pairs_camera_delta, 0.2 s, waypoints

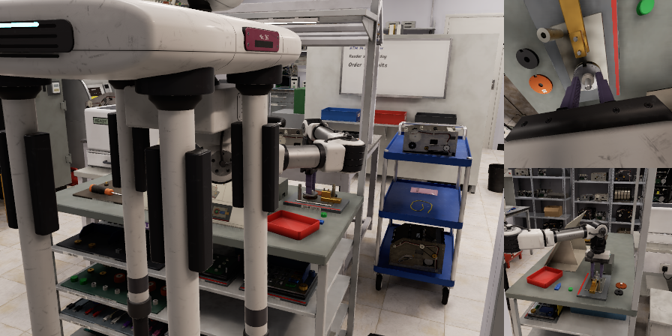R 212 77 1547, 0 97 25, -42 22 -88, 29. Base. Camera 514, 1 -97 -25

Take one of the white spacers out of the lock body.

position x=+0 y=+0 z=+0 grip=-29
